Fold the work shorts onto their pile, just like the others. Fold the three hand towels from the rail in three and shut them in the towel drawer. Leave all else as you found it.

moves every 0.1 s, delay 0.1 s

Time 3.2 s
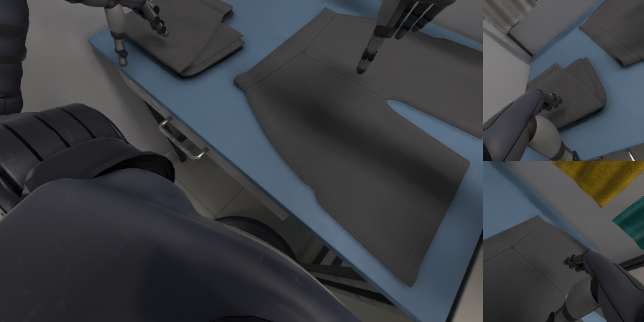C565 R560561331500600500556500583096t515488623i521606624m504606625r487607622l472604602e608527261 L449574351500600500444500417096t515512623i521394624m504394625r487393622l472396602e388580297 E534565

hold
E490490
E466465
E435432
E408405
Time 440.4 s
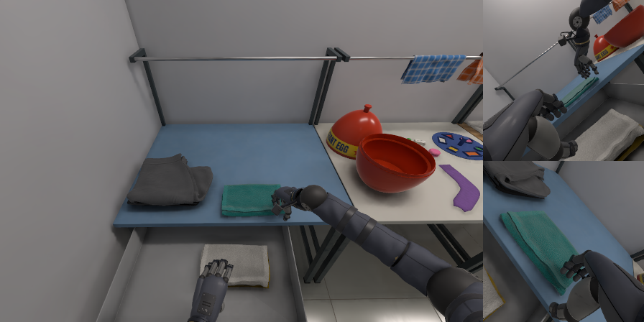C542 R537663360499600502464498593054t515513624i521581625m504581625r487582622l473584610e601610277 L490661302515581557479559422052t515487624i521420625m504420625r487419622l472417609e417627201 E500542

R499501504502501501500 L500494538492501502500t500501500
R500501503502501501500t500499500l500501500 L501495537492501502500t500501500i500499500m500499500r500499500l500499500e495509551
R500501503503501501500 L501497536492500502500t500501500i500499500e498506551
R500501503503502501500r500501500 L501498537492500502500i500499500m500499500r500499500
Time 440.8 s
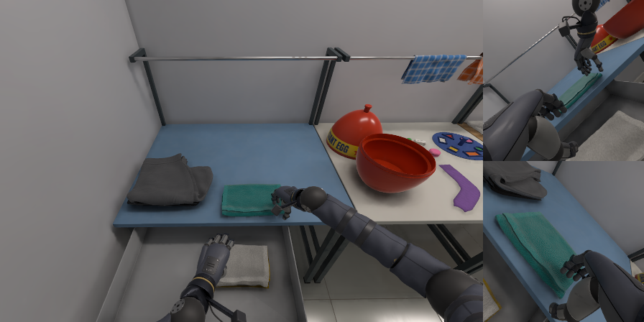C542 R537663361498600505465495594055t515512624i521582625m504582625r487582622l473584610e601611276 L491659316514586548476550417054t515488624i521419625m504419625r487418622l472416609e416632221 E500542

R499501503 L501500537492500502500
R499501503502501501500t500499500i500501500m500501500 L501501538492500502500t500501500i500499500m500499500r500499500l501499500
R500501503503501501500 L500501538492499502500
R500501503503501501500l500501500 L500502537493499502500t500501500i500499500m500499500r500499500
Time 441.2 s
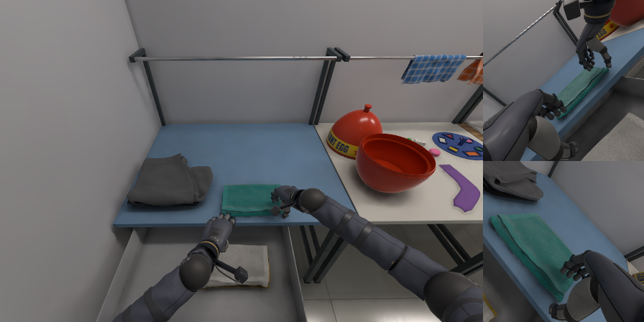C542 R537663363497600509467490594056t515511624i521582625m504582625r487583622l472585609e600612275 L491660335510593536475537411056t515489624i521418625m504418625r487417622l472415609e417633241 E500542

R500501503502501500500 L500503537493500502500
R500501503502502501500i500501500m500501500r500501500 L499504537493500502500t500501500m500499500l500499500
R500501503502502501500 L499504534493499502500e509490535
R500501503502501500500 L499504530494499501500
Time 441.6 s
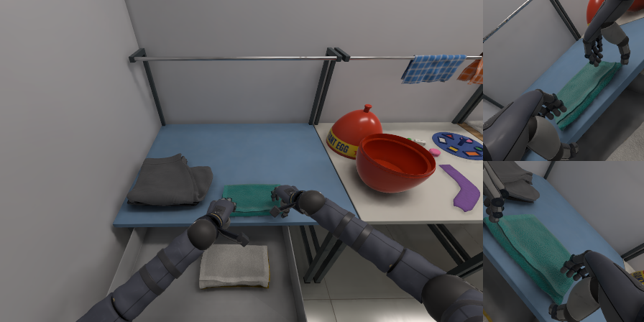C542 R537664364496599513470486594057t515511624i521583625m504583625r487584622l472586609e599613274 L490661351507597525474526407057t515489625i521417625m504417625r487417622l473414609e422630258 E500542

L500504525495500501500
R499500501501500501500 L500504521496500501500
R499500501502501501500 L500504518497499501500
R500500501 L500503514498500501500
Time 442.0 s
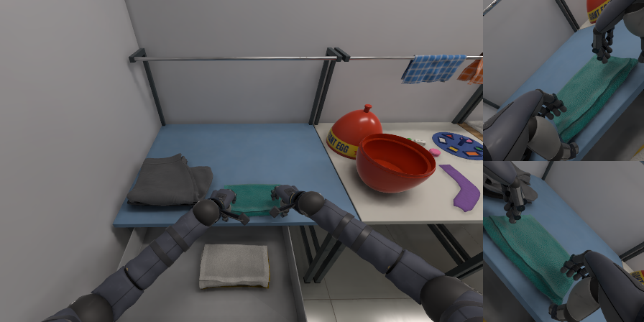C542 R537664365495599515471484594058t515511624i521583625m504583625r487584622l472586609e599614274 L490663361505598518474518405058t515490625i521417625m504417625r487417622l473414609e426626270 E500542

R500500501 L499501507
L500500501500500500500
hold
hold
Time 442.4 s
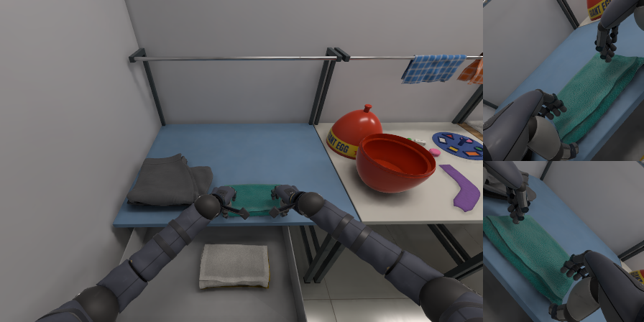C542 R537664366495599516471483594058t515511624i521583625m504583625r487584622l472586609e598614274 L490664364504599516474517405058t515490625i521417625m504417625r487417622l473414609e428625273 E500542

hold
hold
hold
L501501500
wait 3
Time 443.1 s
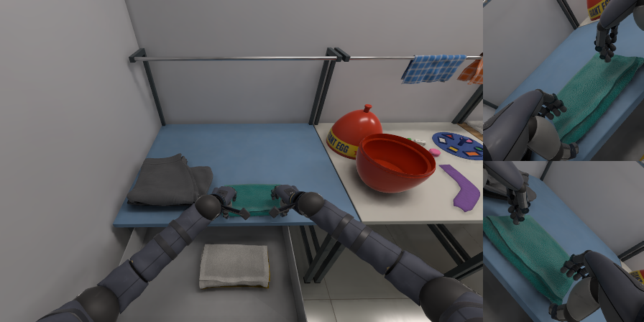C542 R537664366495599516471483594058t515511624i521583625m504583625r487584622l472586609e598614274 L490664364504599516474517405058t515490625i521417625m504417625r487417622l473414609e428625273 E500542

R499505500 L500504500
R499509500 L500509500
R500512500499500500500 L500512500499500500500
R501512500 L500512500
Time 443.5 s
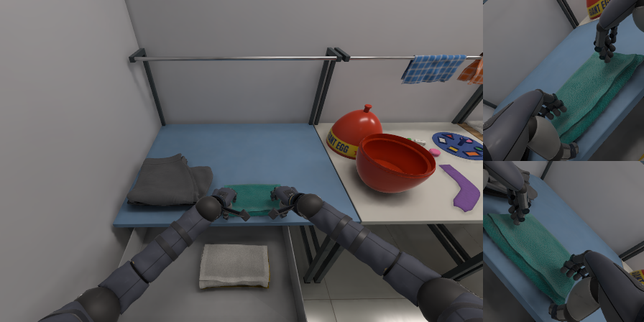C542 R536666366495599516471483594058t515511624i521583625m504583625r487584622l472586609e597615274 L491666364504599516474517405058t515490625i521417625m504417625r487417622l473414609e428625273 E500542

R500511500 L500511500
R500510500 L499510499
R499506500 L499506499
Rr500497500l500497500 L499505500r500503500l500504500
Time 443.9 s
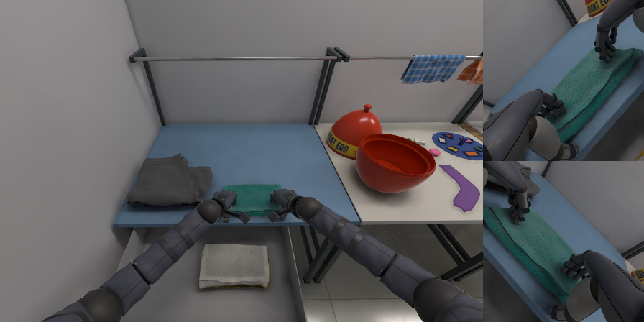C542 R536671366495599515471484594058t514511624i521583625m504584625r487584622l472586609e596616274 L491671364504599516474516405057t515489624i521417625m504417625r487417622l473414609e429626273 E500542

R500505502500500500500t501506500i500497500m500498500r500494500l500494500 L500505502t501495500i500503500m500502500r500506500l500507500
R500505503502500500500t502513499i500493500m500496500 L500505502502500500500t501487499i500507500m500504500
R500505502503500501500t502525497i499488499m500494499 L500506502503500500500t502475496i499512498m500506499
R499505502503500501500t502527494i499486498m500492498r500496500l500497500 L500506503503500499500t502473495i499514498m500508499r500503500l500503500
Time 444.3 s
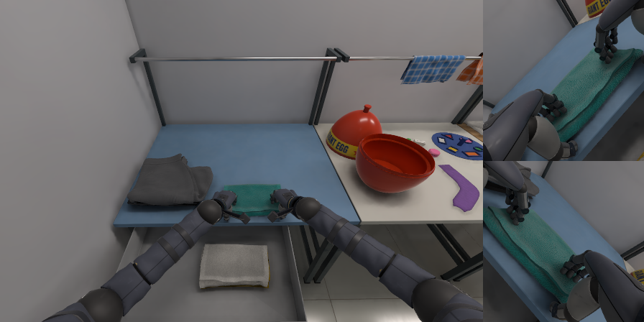C542 R536671367495598517471482594048t515517624i521579625m504581625r487579622l472580610e596616274 L491671365505598517474518405048t515483624i521421625m504419625r487422622l473420609e430626273 E500542

R500504504504500501500t502520495i500487498m500491498r500494500l500494500 L500504503504500499500t501480495i500513498m500509499r500506500l500505500
R500502502504500501500t501508498m500492500r500492500l500492500 L500502502504499499500t500491498i500510499m500508500r500508500l500508500
R500502501504500501500t500499502r500493500l500492500 L500502501504499499500t500500501m500506500r500508500l500508500
R500502501504500501500t499495503i500497500m500496501r500494500l500494500 L500503501504500499500t499505503i500503500m500504500r500507500l500507500
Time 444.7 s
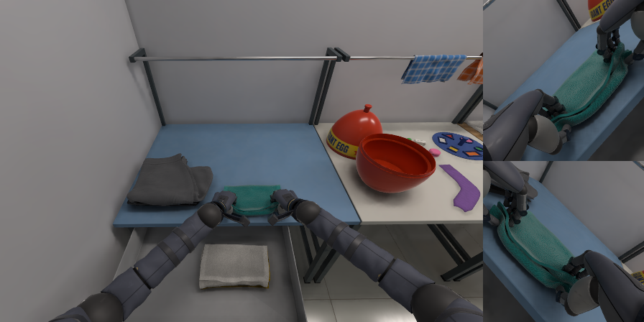C542 R536672368493597522471477593015t517539620i521568624m504572624r487571622l472573610e595618272 L491672366506597523475524406014t517460619i521433624m504429624r487429622l473427609e430627271 E500542

R500502502504500502500t499494503r500495500l500495500 L499503502504500499500t499507503r500506500l500505500
R500503502505500502500t499496501m500497500r500495500l500496500 L499503502505500499500i500501501m500502501l500504500
R501503502505501501500t499497501i500499501r500496500l500496500 L500503502506500499500t499505501i500500501r500503500l500503500
R501503502506501502500t499498501i500498501 L500503502506500498500t500502501i500500501m500501501r500503500
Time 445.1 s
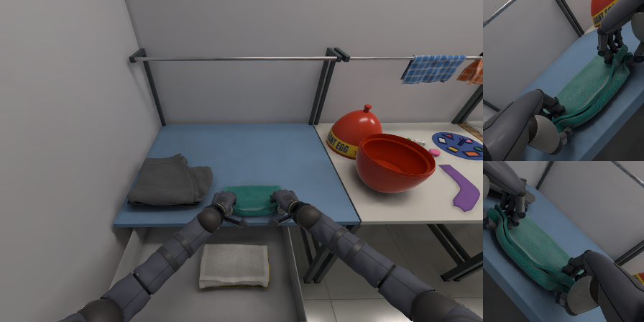C542 R535672369491595530472469591016t516535622i521566624m504568624r487565622l472567610e594620270 L491672367508595530475531408016t516465622i521436624m504432624r487435622l472433609e430628268 E500542

R500504503507500502500t500504500i500496500m500497500 L500504503507500498500t500496500i500503500m500503500l500502500
R500505503508500502500t501512496i500492498m500495499r500498500l500499500 L500505503508499498500t501492498i500505499m500504499
R500504503508500503500t502518493i500488496m500493498r500497500l500498500 L500505503508499498500t501484494i500511497m500506498r500502500l500502500
R500503502508500503500t502519492i499486496m500492498r500497500l500497500 L500504502508500498500t502481492i500513496m501508498r500503500l500503500
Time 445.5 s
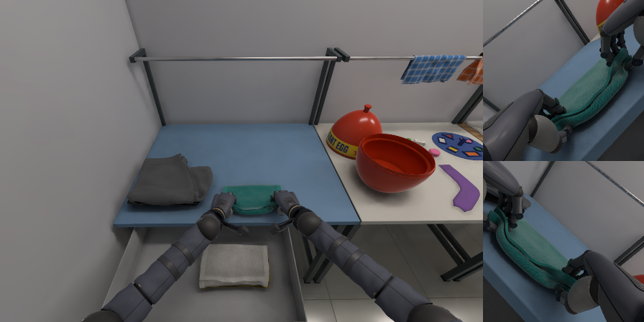C542 R535672370488591539473460587011t516539621i521563625m504565624r487563622l472565610e592623265 L492672368510591539476541412011t516462622i521438625m504435625r487437622l472436609e432631264 E500542

Rt502520491i499485495m501492498 L500502502t502480491i499513495m501508498
R500501502t502521490i499484495m501492498r500498500l500498500 L499501502t502480491i499514495r500502500
R500501504t502522489i499483494m501491497r500497500l500498500 L500501504t502479490i499516494m500508497r500502500l500502500
R500500504m500491497l500498500 L500501504500500500500r500502500
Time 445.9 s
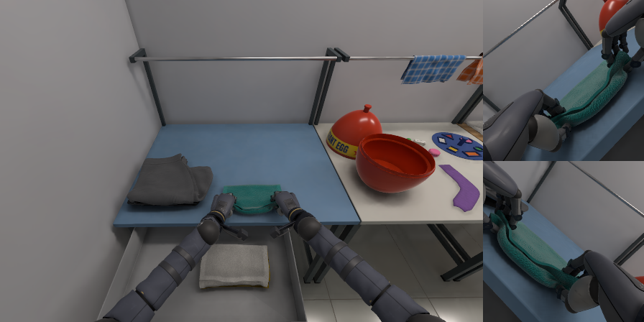C542 R535672371486588545474453584006t516542621i521562625m504562624r487561622l472562610e589626262 L492672369512588546477548415004t517457620i521439624m504439624r487440622l472438609e434632261 E500542

Rr500497499l500498500 Lt502479490i499517494r500502500l500502500
Rt503521490i500483494l500498500 Lt502480491m500507498r500502500l500502500
Rt503522490r501497499 L499501501t502480490m500508498
R500501501t503523489i500482494m500491497 Lt502478489i500519493m501509497r500502500l500502500
Rt503524488i500481493l500499500 L499501501t502477488m501509497r500502500
Rm501490497r500498500
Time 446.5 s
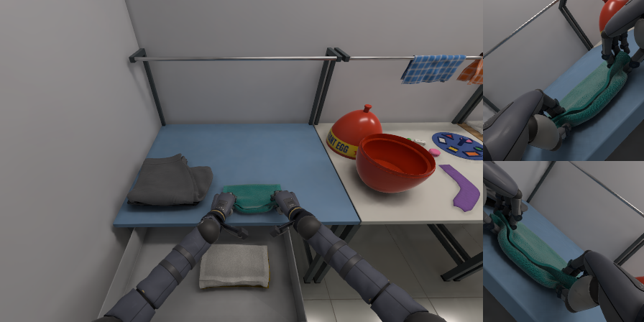C542 R535672371486588545474453584005t516542621i520562625m504561625r488558622l472559610e589626262 L492672370512588546477548415003t517457621i520439625m504440624r487443622l472442609e434632262 E500542

R500501501t503525487i499480492m501490496r500498500l500498500 Li499519493r500502500
Lt502476488i499520493l501501500
Rr500498500 Lm500509497
Lm500509496r500502499
Rm501490496 Lt503475487i500520492m500510496r500503499l500501500
Li500521492
Ll500501500
hold
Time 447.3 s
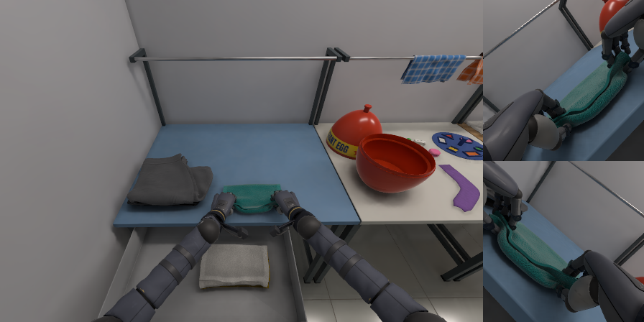C542 R535672372486588545474453584004t516542621i519562625m504561625r487556622l472557610e589626262 L492672370513588546477548415002t517457622i520440626m504441625r487445622l473444609e434632262 E500542

Lt502474487m501510496l500501500
R500501501 L499501501
R500497502 L499498502
R500492503500501500500 L499493503t502473486i499521491r501502500l500501500e493496507
R499486504e505496505 L499487505500501500500e490495510
R499482504500501500500e507494506 L499482505m501511495
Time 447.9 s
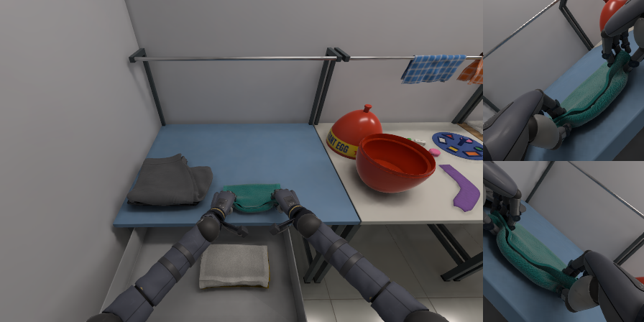C542 R535669372486588545475453585004t516542621i519562625m504561625r488556622l472557610e589625263 L492669370512588546477548415002t517457622i520440626m504441625r487446622l472445609e433631263 E500542

R498478503500502500500e506494506 L499479504499501500500
R498476501e505495505 L498475503499502500500i500522491
R497474500500501500500e505495504 L498474501500502500500
R497473499e506495503 L497474499
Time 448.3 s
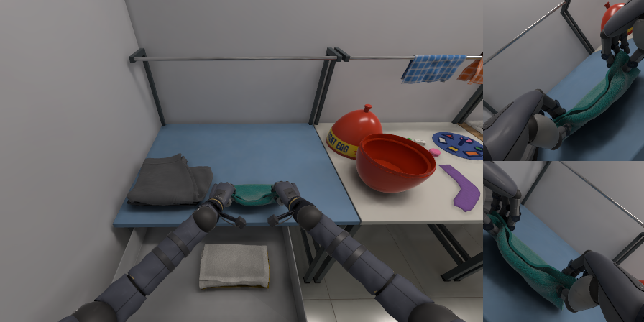C542 R534659373487588545477453585004t516542621i519562625m504561625r488556622l472557610e592623265 L491660372513588545475547415002t517457622i521440626m505441625r488447622l472446609e428628267 E500542

R496472496501501500500e506496501 L496473496501500500500t502473486
R495471492502500500500 L495471494
R493474490502500501500 L494474492502500499500
R493480489 L492479491r500501500
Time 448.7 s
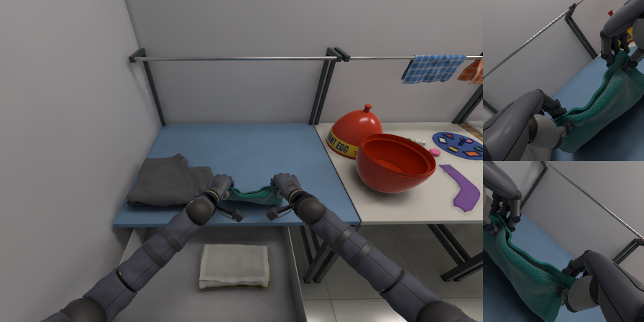C542 R532647371487587547477451584004t516542621i519562625m504561625r488556622l472557610e595621266 L489647370514587546475548416002t518457622i522440626m505441625r488447622l472446609e423626268 E500542

R492489487501500500500 L491487489
R490495485 L490494487501500500500
R488498481 L489499482
R487499478 L487499479
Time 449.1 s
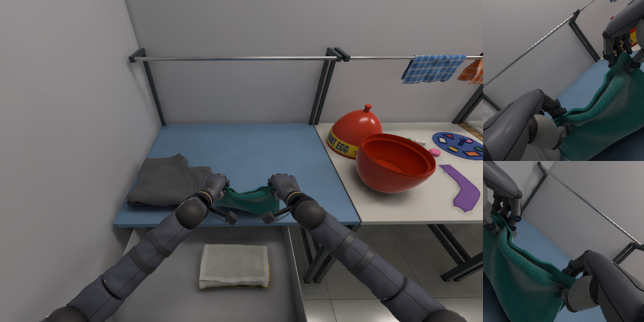C542 R528643365487587548477450584004t516542621i519562625m504561625r488556622l472557610e595623263 L485643365514587548475550417002t518457622i522440626m505441625r488447622l472446609e418626265 E500542

R485499475 L485499477
R485499475 L485499476
R487500476 L487500477
R489502478e498505488 L489502479e483497483
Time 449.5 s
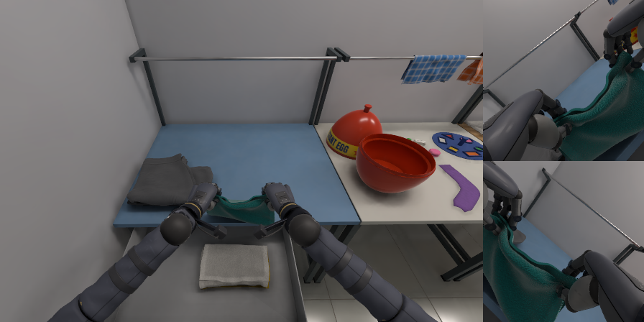C542 R522642354487587548478450584004t516542621i519562625m504561625r488556622l472557610e592626257 L479642354514586548475550417002t518457622i522440626m505441625r488447622l472446609e411627256 E500542

R491507480 L491507480499500500500e486497484
R493512482499500500500 L493512482e491500483
R494515485 L494515485499501500500e495501483
R495516488499500500500 L495516488e497501485
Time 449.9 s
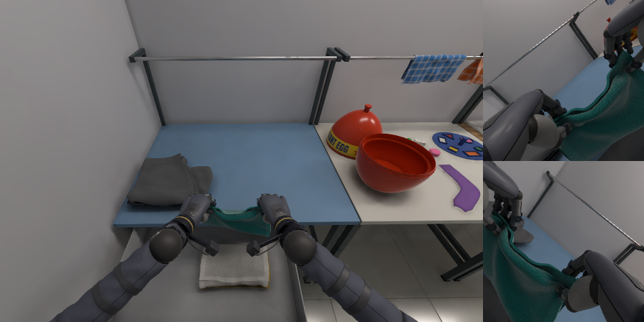C542 R518646345487587548478451584004t516542621i519562625m504561625r488556622l472557610e591629251 L475646346515587547475549417002t518457622i522440626m505441625r488447622l472446609e405626248 E500542

R496514490 L497514491499500501500e499501489
R497510493 L498511493
R499506496
R500502499 L500502499
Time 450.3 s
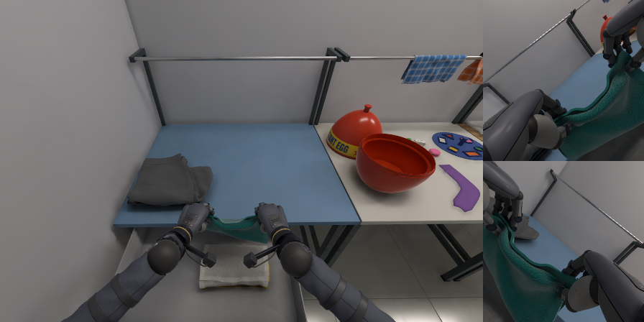C542 R516651342487587547478451584004t516542621i519562625m504561625r488556622l472557610e589631246 L474652342514588546474548416002t518457622i522440626m505441625r488447622l472446609e404626242 E500542

hold
hold
hold
hold
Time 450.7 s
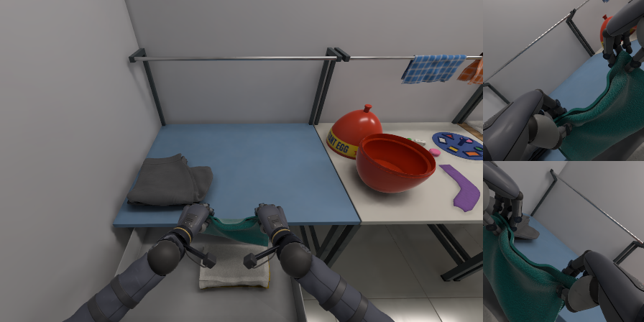C542 R517652342487587547478451584004t516542621i519562625m504561625r488556622l472557610e589631245 L474652342514588546474548416002t518457622i522440626m505441625r488447622l472446609e404627242 E500542

hold
hold
hold
hold
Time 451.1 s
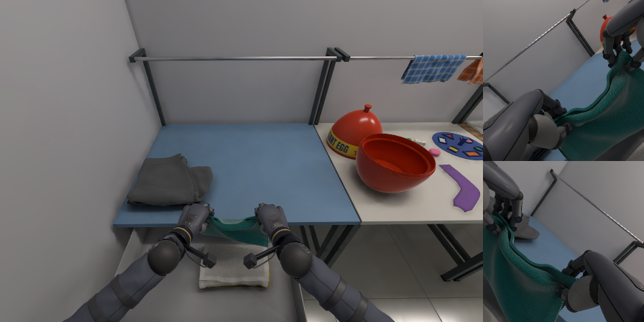C542 R517651342487587547478451584004t516542621i519562625m504561625r488556622l472557610e589631246 L474652342514588546474548416002t518457622i522440626m505441625r488447622l472446609e404627242 E500542

hold
hold
hold
hold
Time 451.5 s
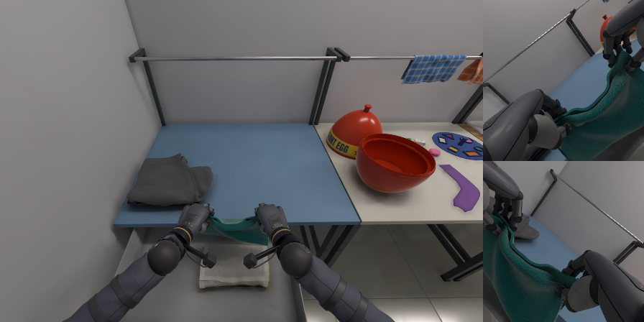C542 R517651342487587547478451584004t516542621i519562625m504561625r488556622l472557610e589631246 L474652342514588546474548416002t518457622i522440626m505441625r488447622l472446609e404627242 E500542

hold
hold
hold
hold
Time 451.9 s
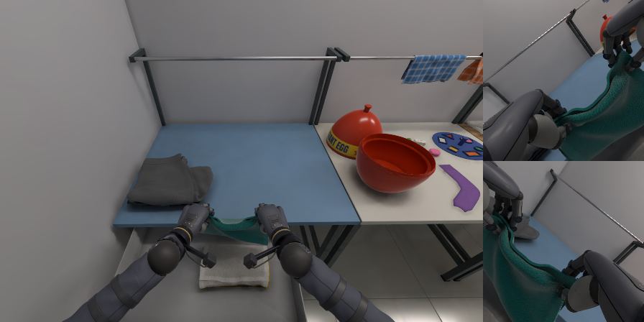C542 R517651342487587547478451584004t516542621i519562625m504561625r488556622l472557610e589631246 L474652342514588546474548416002t518457622i522440626m505441625r488447622l472446609e404627242 E500542

hold
hold
R500504500502500500500 L499504500501500500500
R501508500505500501500 L499509500502500499500
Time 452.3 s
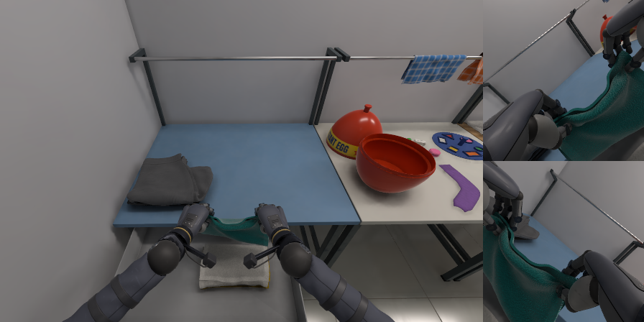C542 R517652342487587547478451584004t516542621i519562625m504561625r488556622l472557610e589631246 L474652342514587546474548416002t518457622i522440626m505441625r488447622l472446609e404627242 E500542

R501511499508500502500 L499513499502500499500
R501512499510500503500 L499515499502500499500
R501514499510501503500 L499515499503500499500
R501514499510501503500 L499516499
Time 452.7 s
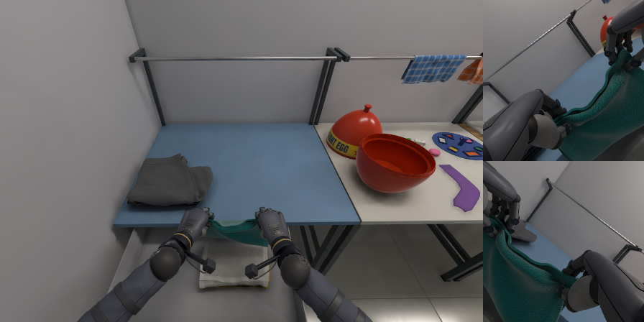C542 R517656342484581556479442579004t516543621i519562625m504561625r488556622l472557610e586633238 L474657342515586549475551418002t518457622i522440626m505441625r488447622l472446609e406628239 E500542

R501513499510500503500 L499516500502500499500
R502513500510500502500e466507472 L499515500503500499500
R502510500509501502500m500489495e469505479 L499513499
R501508499507500501500 L500510499502499500500
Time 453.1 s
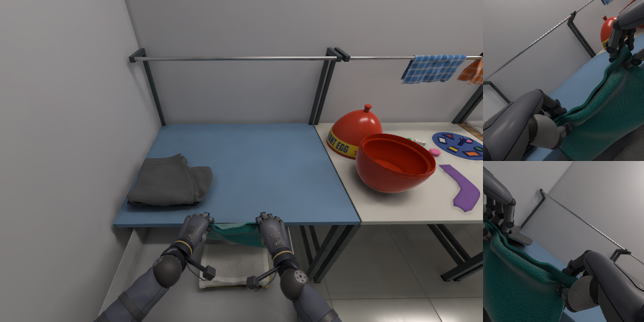C542 R517662342481570569482429568004t516543621i519562626m504561626r488556622l472557610e574636226 L473664342516584552475555420002t518457622i522440626m505441625r488447622l472446609e411631234 E500542

R500507499e481501490 L500506500
Ri501479492r500499500
R500500500
Rt503524488
